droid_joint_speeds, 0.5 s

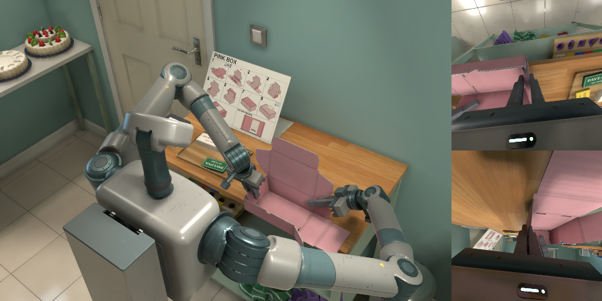R joints 56 46 -68 87 122 -57 -71, 619 -135 50, -3 84 -54, -100 0 5, 3. L joints 101 19 -122 125 61 -67 114, 530 59 55, 34 0 -94, 0 100 0, 16. Torso joints 711. Base. Camera -467 -660 1301, 59 49 -64, 61 -79 -5

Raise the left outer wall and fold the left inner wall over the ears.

[0.00, 0.00, 0.00, 0.00, 0.00, 0.00, 0.00, 1.00, 0.00, 0.00, 0.00, 0.00, 0.00, -0.01, 0.00, 0.94, 0.000, 0.000, 0.000, 0.000]
